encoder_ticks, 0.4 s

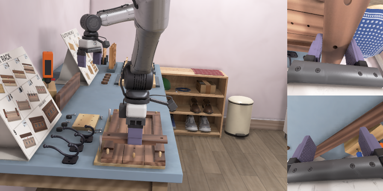R joints -41 34 -14 125 15 -76 60, 130 -291 179, 0 0 -100, 50 87 0, 94. L joints -41 52 -55 103 -17 -42 81, -91 321 85, 0 0 -100, 1 100 0, 49. Torso joints 761. Base. Camera -96 1297 462, -1 -97 -25, -100 0 6
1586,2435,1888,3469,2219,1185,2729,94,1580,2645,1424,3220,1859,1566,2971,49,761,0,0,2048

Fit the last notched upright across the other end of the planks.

1586,2435,1888,3469,2219,1185,2729,94,1615,2593,1419,3132,1867,1604,2952,40,761,0,0,2048
